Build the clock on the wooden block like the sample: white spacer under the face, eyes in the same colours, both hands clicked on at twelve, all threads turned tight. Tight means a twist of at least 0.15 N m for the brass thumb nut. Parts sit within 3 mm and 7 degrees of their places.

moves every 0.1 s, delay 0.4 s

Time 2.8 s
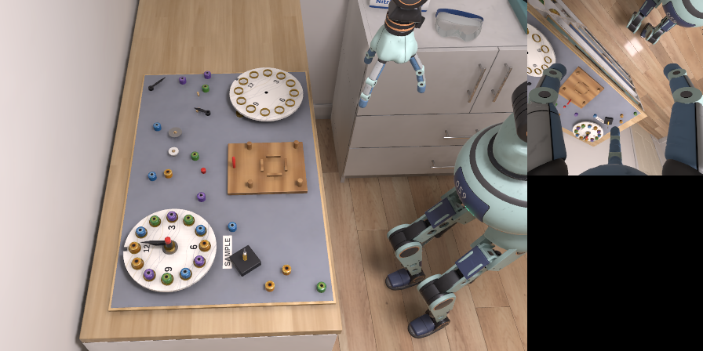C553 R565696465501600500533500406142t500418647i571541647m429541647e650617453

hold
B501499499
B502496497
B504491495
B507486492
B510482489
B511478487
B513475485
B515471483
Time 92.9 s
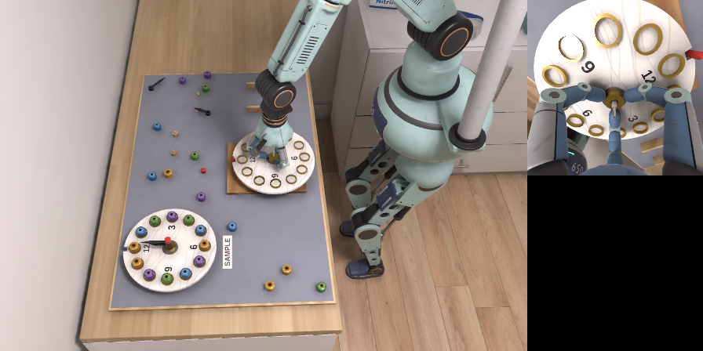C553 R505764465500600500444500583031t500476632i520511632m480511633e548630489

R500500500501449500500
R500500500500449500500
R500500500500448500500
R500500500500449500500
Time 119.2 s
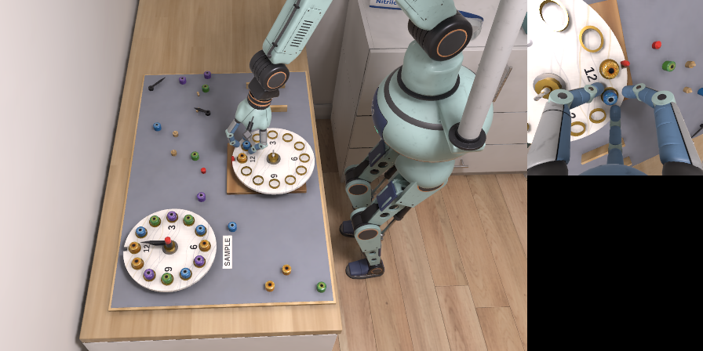C553 R485760474475597493427486567035t500472647i518511645m477514646e547628497

R500494500t500497500i504502501m498501500
R499487500
R494481500500500498500
R486480499501500497500m499501500
R470483498502499494500
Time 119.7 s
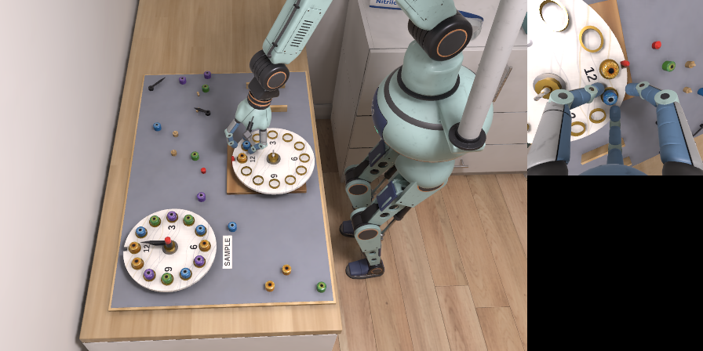C553 R485760474475597493427486567037t500473647i522513646m476514647e547628497

R457488497503499491500
R450495497503500490500
R448502497503500490500
R453511498503499490500
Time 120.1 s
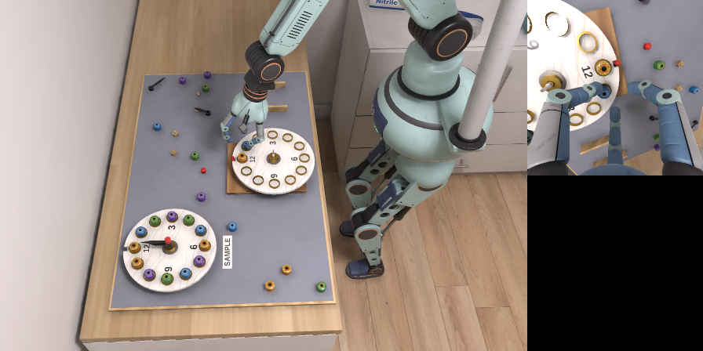C553 R482753474477597493427487567043t500470647i526515647m475515647e549626498

R461519498503499492500
R475520499502500496500
R488517500
R497509500
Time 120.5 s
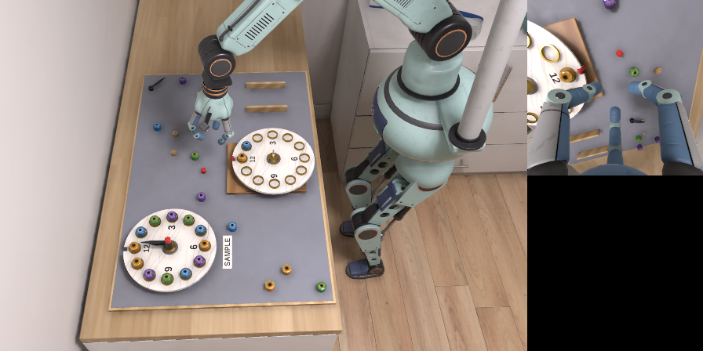C553 R462750473492600497425496566044t500470647i526515647m474515647e536639496

hold
hold
hold
hold
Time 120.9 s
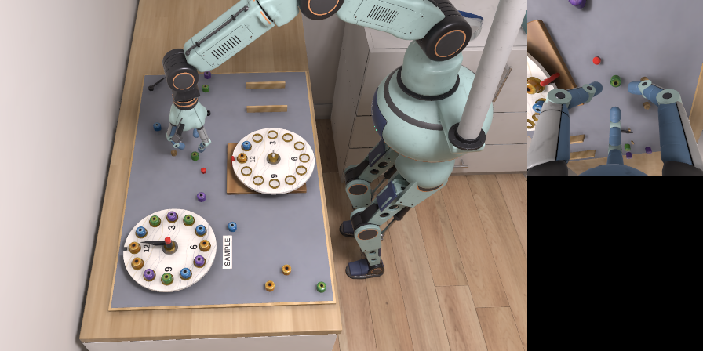C553 R451758473501600501425500566044t500470647i526515647m474515647e525656494

R500509500t500506500i495497500m505497500
R500517500
R499522501t500506500i495497500
R499522501t500506500i495497500m505497500
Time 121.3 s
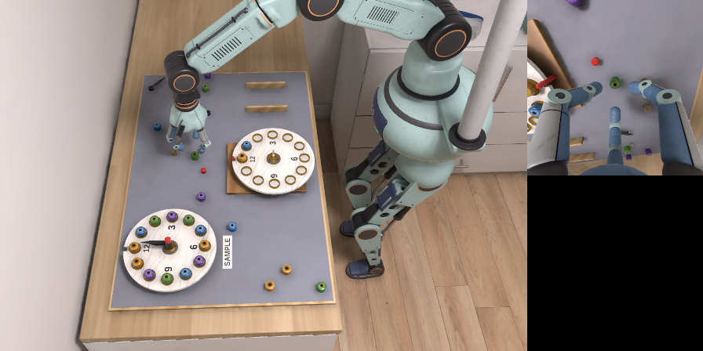C553 R451759473500600500425500566044t500470647i526515647m474515647e525657494

R500517500t500506500i495497500m505497500
R501511500t500506500i495497500m505497500
R500505500t500506500i494497500m505497500
R500502500t500506500i494497500m505497500
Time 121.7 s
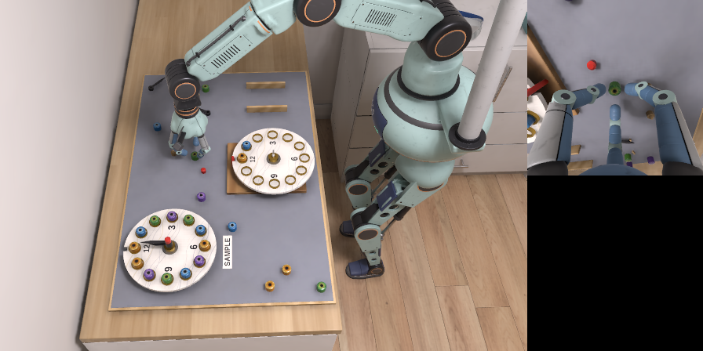C553 R450767473500600500425500566032t500477647i521512647m479512647e523660493

Rt500501500i494497500m503498500
Rt500503498i495497497m505497497
Rt500507496i491495494m509495494
R500500500t500510495i488493492m513493493
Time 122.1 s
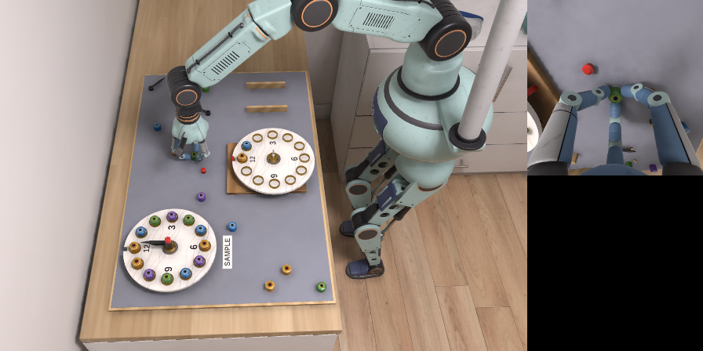C553 R451771473500600500425500566020t500483647i516509647m484509647e522663493

R500495500m512494494
R500489500i489494494
R501482500
R504475500
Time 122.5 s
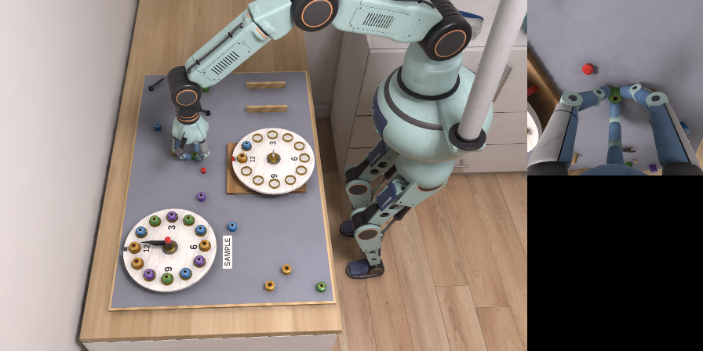C553 R451771473500600500425500566017t500484647i515508647m485508647e522663493

R514467502500501500500
R525464505500503499500
R537470508500505499500
R547481509500506499500
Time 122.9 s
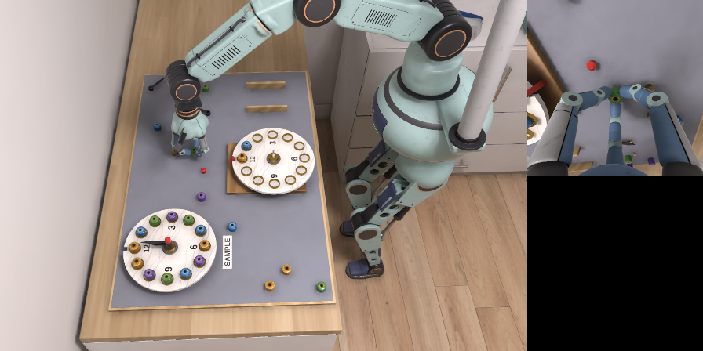C553 R451765473500600500425499566017t500485646i514508647m485509646e523660493

R552491510500506500500
R553499510500506500500
R550506509500506499500
R545510508500506499500
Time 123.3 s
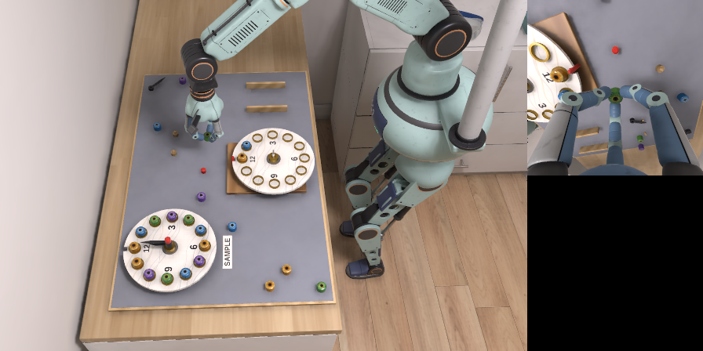C553 R464752475500600500428500570017t500485646i514508647m485509646e532644496

R530513506
R515514503501502499500
R506510501
hold
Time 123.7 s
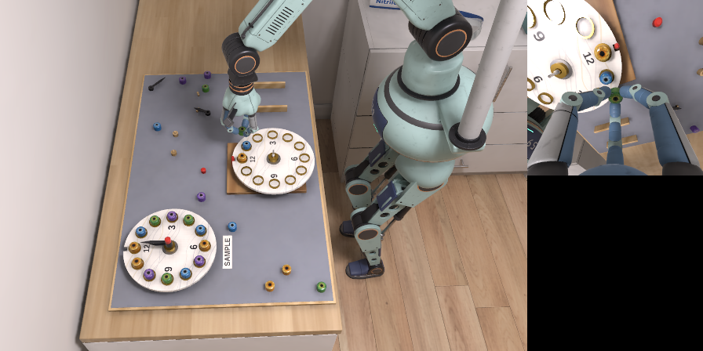C553 R486752479499600500435500576017t500485646i514508647m485509646e545629499

hold
hold
hold
R501503501
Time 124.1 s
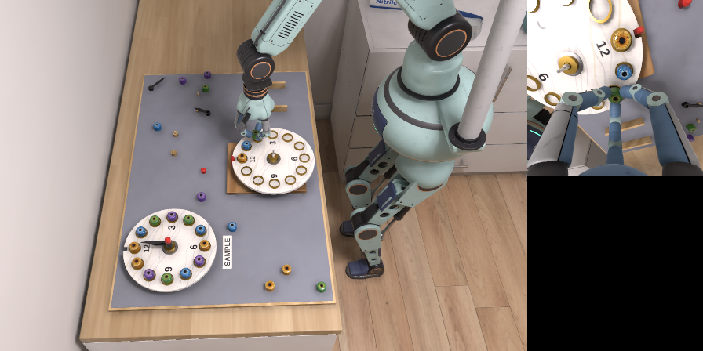C553 R493757480500600501437499578017t500485646i514508647m485509646e547628499

R502505502
R503506503
R503505503
R502505503
R501504502
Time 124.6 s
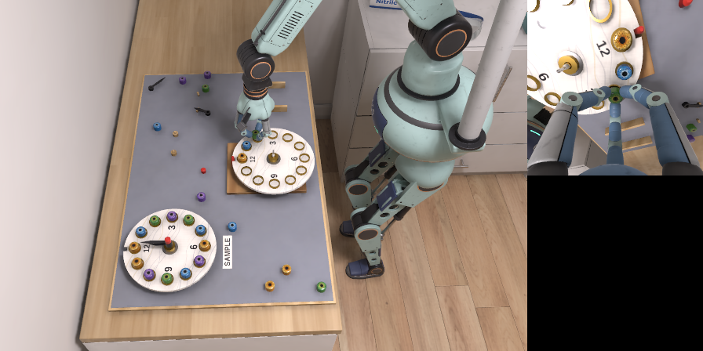C553 R493757481500600501437499578017t500485646i514508647m485509646e546628498

R500503500
R499503499
hold
hold
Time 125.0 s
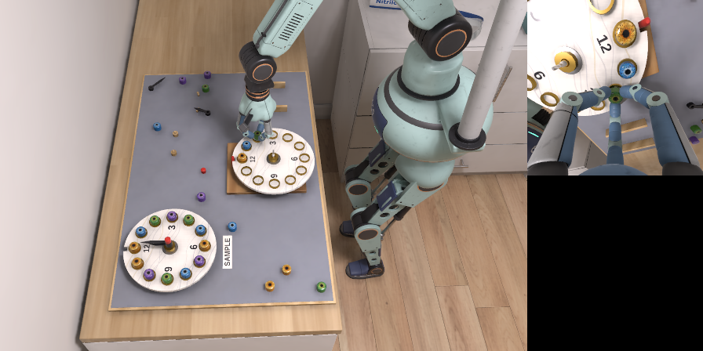C553 R494759482500600501437499578017t500485646i514508647m485509646e546629499

hold
Rt500504498i494497497m506497497
R500499500t500499500i499500500m501500500
Rt500498500i502501500m498501500
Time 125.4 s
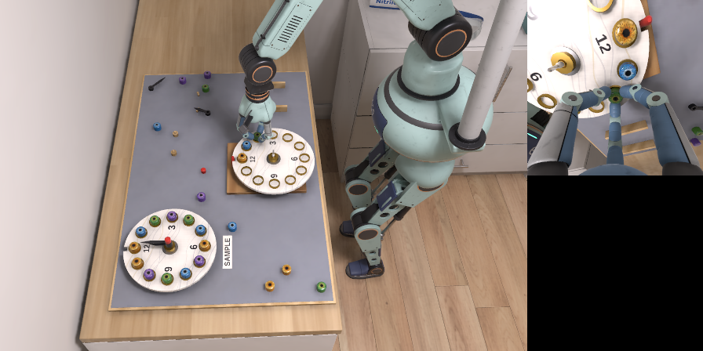C553 R494760482500600501437499578017t500485646i514508647m485509646e545629498

R500498500t500496500i503502500m496502500
R500494500t500489500i509505500m491505500
R499489500t500488500i511506500m489506500
R497484505i508505500m493504500
R492481513
R485483527
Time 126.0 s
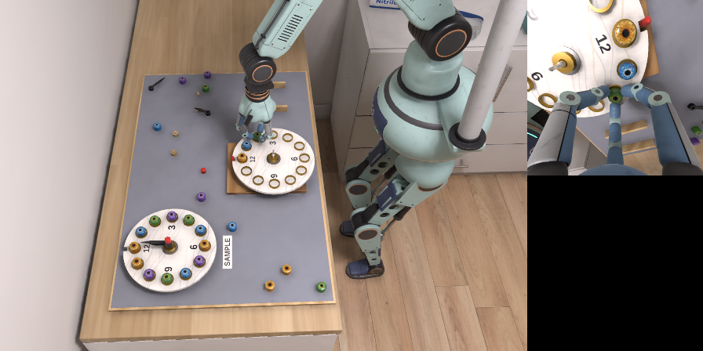C553 R494760482500600501437499578023t500481647i517509647m482510647e545629499

R479487539
R475493544
R474497546
R474499547
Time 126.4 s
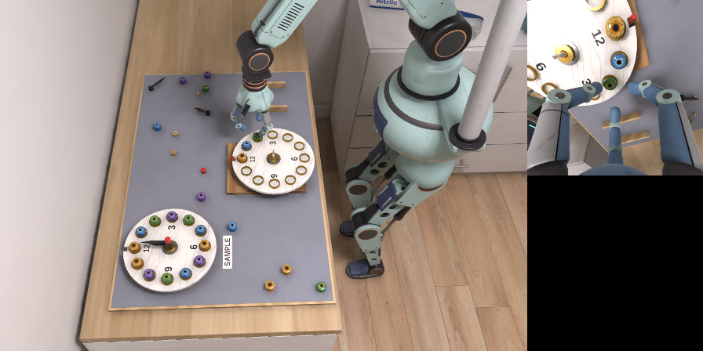C553 R491753486500600501437499578044t500470647i526515647m474515647e548626501

R474500546
R474500546
R474500547
R474501546
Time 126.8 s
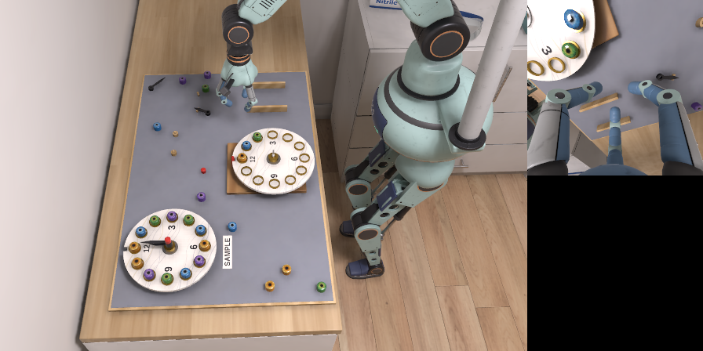C553 R481750505500600500437500578044t500470647i526515647m474515647e545627510

R473501546
R474502546
R475504545
R477511541
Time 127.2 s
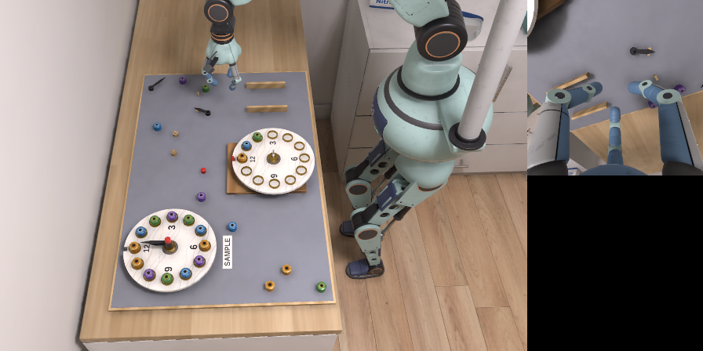C553 R469750526500600500437500578044t500470647i526515647m474515647e539633519

R480517535
R487519522
R493517511
R498510503
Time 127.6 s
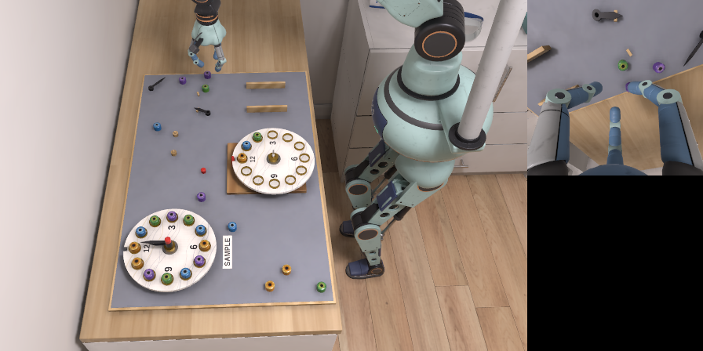C553 R458751546501600500437500578044t500470647i526515647m474515647e532643528

hold
R500500500
hold
hold
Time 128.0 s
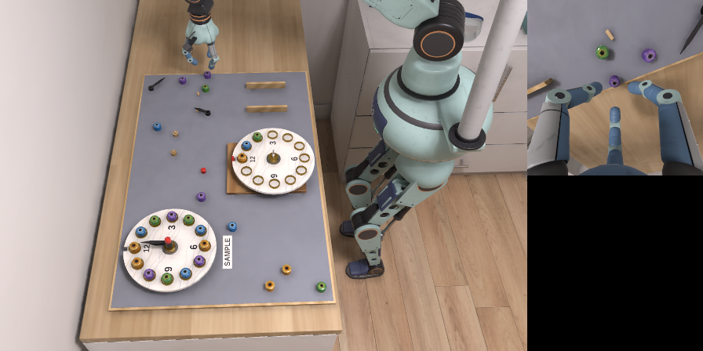C553 R453759554501600500437500578044t500470647i526515647m474515647e526653534

R500509500t500505500i495497500m505497500
R501518500
R501523500t500505500i495497500
R500523500t500505500i495497500m505497500
R500517499t500505500i495497500m505497500
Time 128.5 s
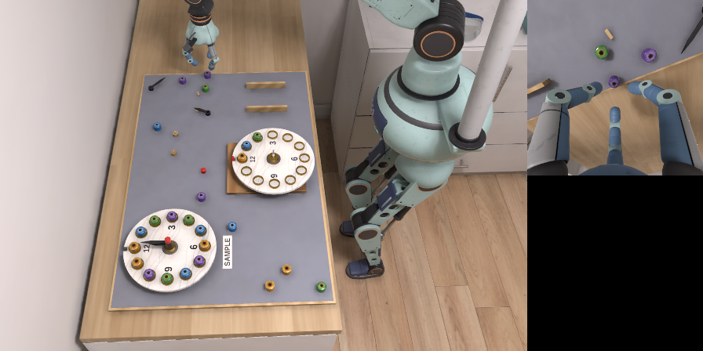C553 R453759554500600500437500578044t500470647i526515647m474515647e526653534

R500511499t500505500i495497500
R500505500t500505500i495497500m505497500
Rt500505500i495497500m505497500
Rt500505500i495497500m505497500
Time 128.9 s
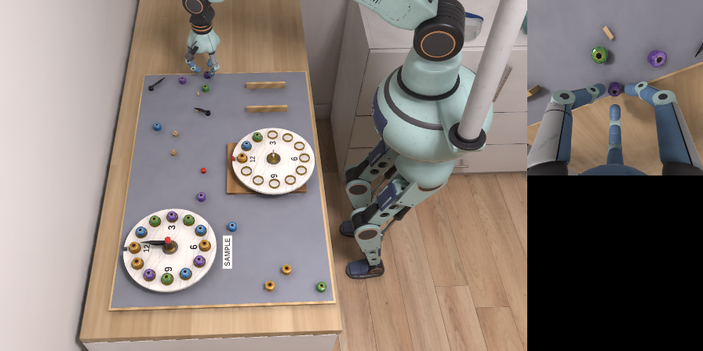C553 R453768554500600500437500578032t500476647i521512647m479512647e524658535

Rt500501500i497499499m502499499
Rt500504497i493496496m506497496
R500500500t500508496i489494494m510494494
R500496500t500509495i488493493m512493493
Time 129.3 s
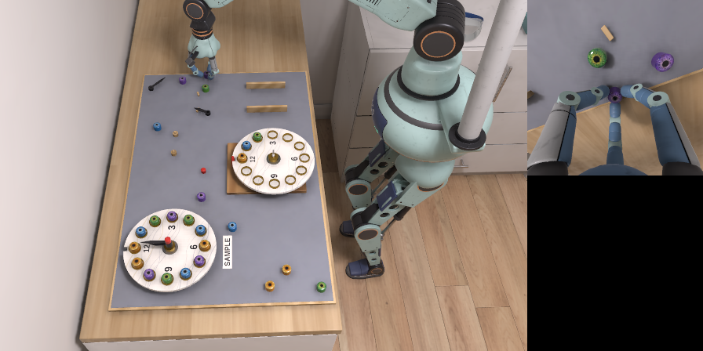C553 R453771554500600500437500578020t500482647i515509647m484509647e523660535

R500489500m511494494
R502482498
R504476494500501500500i489494494
R511471484500503500500t500508497
